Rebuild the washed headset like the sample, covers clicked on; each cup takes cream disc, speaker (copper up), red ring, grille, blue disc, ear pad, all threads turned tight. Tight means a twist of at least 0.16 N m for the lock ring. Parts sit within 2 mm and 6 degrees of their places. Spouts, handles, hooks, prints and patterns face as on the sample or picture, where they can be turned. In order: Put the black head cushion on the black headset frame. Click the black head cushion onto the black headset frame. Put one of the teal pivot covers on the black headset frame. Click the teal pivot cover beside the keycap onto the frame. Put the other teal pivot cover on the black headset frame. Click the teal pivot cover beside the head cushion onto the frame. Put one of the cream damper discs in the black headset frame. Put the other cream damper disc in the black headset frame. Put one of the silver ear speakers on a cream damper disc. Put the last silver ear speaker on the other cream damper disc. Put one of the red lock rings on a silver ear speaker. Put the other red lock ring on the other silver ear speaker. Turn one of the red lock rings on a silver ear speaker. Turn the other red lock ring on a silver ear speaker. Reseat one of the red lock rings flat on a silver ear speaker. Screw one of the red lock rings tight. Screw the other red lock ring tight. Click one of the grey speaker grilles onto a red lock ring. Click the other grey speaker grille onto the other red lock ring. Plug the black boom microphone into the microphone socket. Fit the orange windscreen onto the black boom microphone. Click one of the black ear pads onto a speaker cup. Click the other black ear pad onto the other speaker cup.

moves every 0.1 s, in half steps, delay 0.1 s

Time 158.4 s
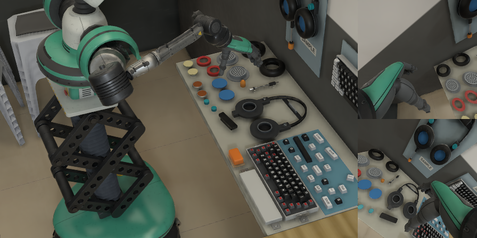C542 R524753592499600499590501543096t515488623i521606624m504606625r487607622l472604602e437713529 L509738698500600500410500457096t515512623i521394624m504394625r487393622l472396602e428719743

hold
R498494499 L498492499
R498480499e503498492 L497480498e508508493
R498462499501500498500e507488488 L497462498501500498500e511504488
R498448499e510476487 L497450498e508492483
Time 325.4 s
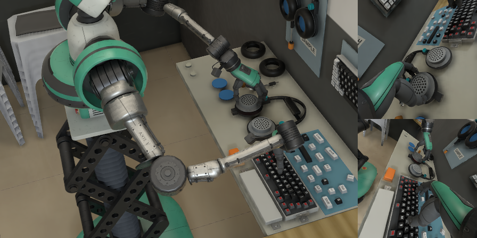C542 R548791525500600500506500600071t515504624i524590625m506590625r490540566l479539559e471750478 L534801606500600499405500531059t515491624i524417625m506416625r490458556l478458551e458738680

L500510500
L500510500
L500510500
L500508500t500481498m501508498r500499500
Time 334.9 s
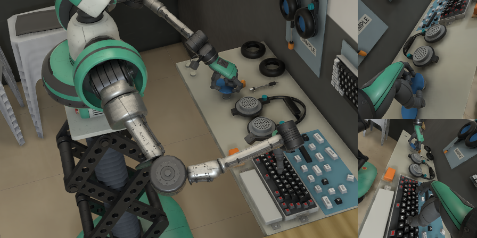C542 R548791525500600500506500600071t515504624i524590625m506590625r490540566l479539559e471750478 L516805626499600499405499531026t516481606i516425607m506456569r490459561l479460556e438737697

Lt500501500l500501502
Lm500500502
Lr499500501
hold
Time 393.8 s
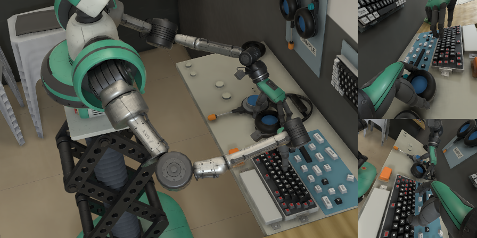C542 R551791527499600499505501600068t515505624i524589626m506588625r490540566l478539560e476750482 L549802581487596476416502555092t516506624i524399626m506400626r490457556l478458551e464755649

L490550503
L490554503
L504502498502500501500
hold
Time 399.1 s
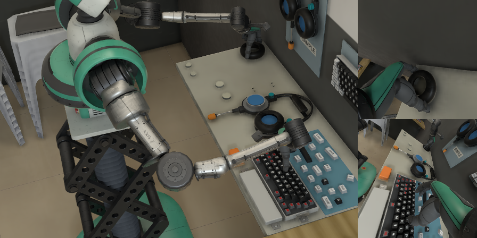C542 R552791527499600499505501600068t515505624i524589626m506588625r490540566l478539560e476750482 L547807693501600500452500412096t515513623i524398625m506394625r490460566l478461559e449752679

hold
Lt500494502i500497499m500503500
Li500499500m500508500
Lm500501500
Lt500481503i500510503m500506501r500500499l501499499
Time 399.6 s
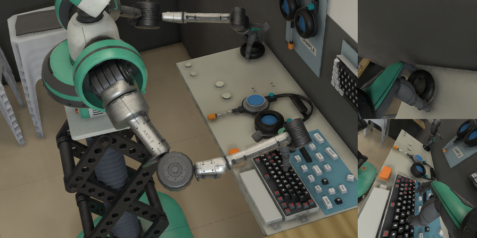C542 R552791527499600499505501600068t515505624i524589626m506588625r490540566l478539560e476750482 L547807693501600500452500412096t515510624i523396625m506397625r490460566l478461559e449752679

Lt501464502i499519504m500514501r500500497l501499498
Lt502453499i499526504m500523500l501500497
Lm500523500r500500497l500500497
Lt502455498i498526504m500524500r500500497
Lr500500497l500500498
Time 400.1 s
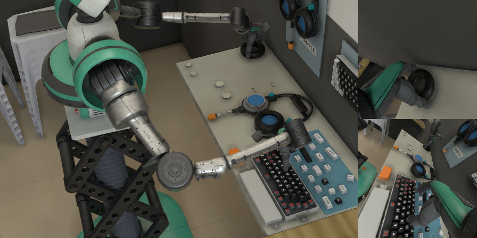C542 R552791527499600499505501600068t515505624i524589626m506588625r490540566l478539560e476750482 L547807692501600500452500412093t515505625i524397625m506397626r490460563l479461556e449752679

Lr500500497l501499498
hold
L500498500t502456498r500499497l500499498
L497482500
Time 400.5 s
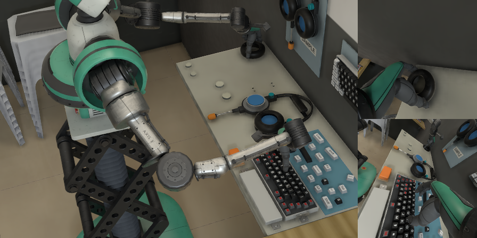C542 R552791527499600499505501600068t515505624i524589626m506588625r490540566l478539560e476750482 L547807693501600500452500412093t515504625i524397625m506397626r490460559l479460554e449752679

L492462497499504502500
L478434483500518500500r499499499l500499498
L462422464500530500500e454488551
L460442430500536500500
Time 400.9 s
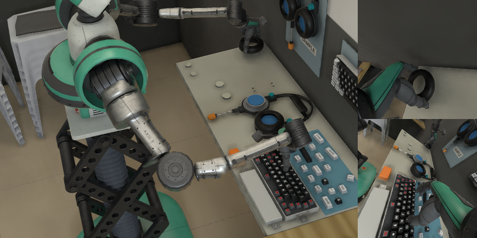C542 R552791527499600499505501600068t515505624i524589626m506588625r490540566l478539560e476750482 L544797690501600500445500416093t515505625i524398625m506398626r490459557l478459551e446751682

L469474396500538503500r500499499
L477494377500538503500
L483498374499538502500
L485500374499538502500
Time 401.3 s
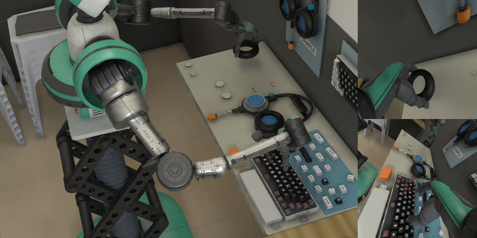C542 R552791527499600499505501600068t515505624i524589626m506588625r490540566l478539560e476750482 L538792669501600500425501434092t515505625i524398625m506398626r490458556l478458551e440752687

L489498376499538502500e516510479
L496500376499538502500e525508474
L503500377499536502500e533508467
L510500374499536502500e537508458
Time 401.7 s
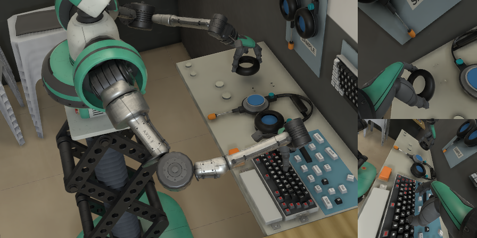C542 R552791527499600499505501600068t515505624i524589626m506588625r490540566l478539560e476750482 L536792640500600500409500459092t515505625i524398625m506398626r490458556l478458551e445755680

L514498375497538500500e541504453
L519498379498536499500e541502449
L519502386500534500500e541500446
L512516414500530500500
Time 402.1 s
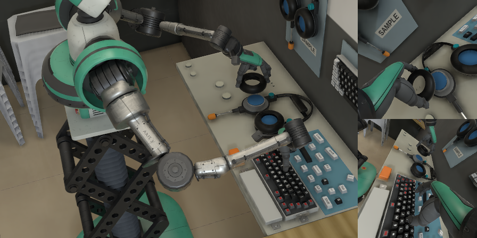C542 R552791527499600499505501600068t515505624i524589626m506588625r490540566l478539560e476750482 L539792617499600500402499481092t515505625i524398625m506398626r490458556l478458551e452756673

L507526450498524499500
L502526481497514500500
L501516496
L500506500500502500500
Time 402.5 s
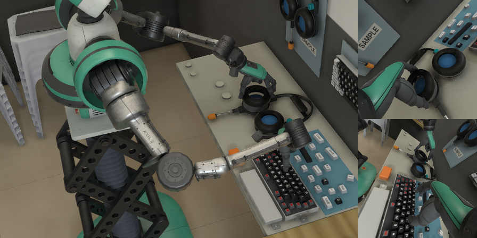C542 R552791527499600499505501600068t515505624i524589626m506588625r490540566l478539560e476750482 L541796608499600499400499496092t515505625i524398625m506398626r490458556l478458551e455757666

hold
hold
hold
hold
hold
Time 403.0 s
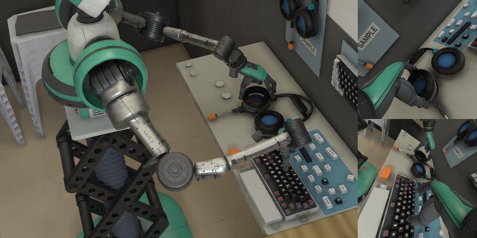C542 R552791527499600499505501600068t515505624i524589626m506588625r490540566l478539560e476750482 L541796608499600500400499496092t515505625i524398625m506398626r490458556l478458551e455757666

L499500502
L498502503498500499500
L498506503498502496500t503457498i498527503r500499500
L498508503
L496512502500500500500
